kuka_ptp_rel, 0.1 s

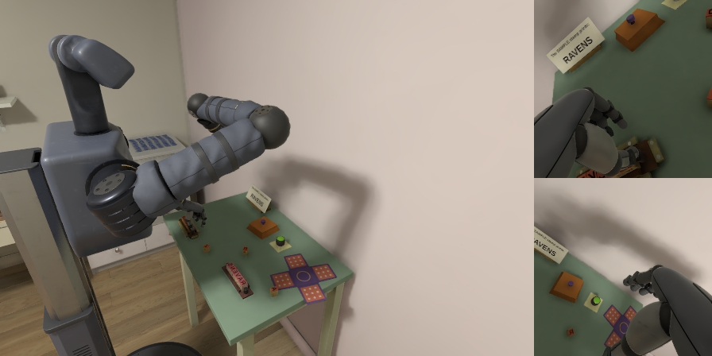R joints 111 11 -88 112 -105 95 -79, 438 56 416, 0 0 -100, 100 0 0, 96, tips 15 -12 123, 21 106 124, 4 106 125, -13 107 122, -28 104 102. L joints -27 34 -8 127 10 -57 31, 351 257 41, 0 -4 -100, -100 0 0, 16, tips 15 -25 124, 15 -69 126, 7 -43 74, -10 -40 66, -22 -39 59. Torso joints 798. Base. Camera 42 -777 795, 49 75 -44, 84 -54 2

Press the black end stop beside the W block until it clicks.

R: PTP_REL {A1 -0.05, A2 0.00, A3 -0.04, A4 -0.12, A5 -0.03, A6 -0.06, A7 -0.11}
L: PTP_REL {A1 0.05, A2 -0.26, A3 -0.24, A4 -0.61, A5 -0.26, A6 0.49, A7 -0.09}
L: GRIP(15.6)
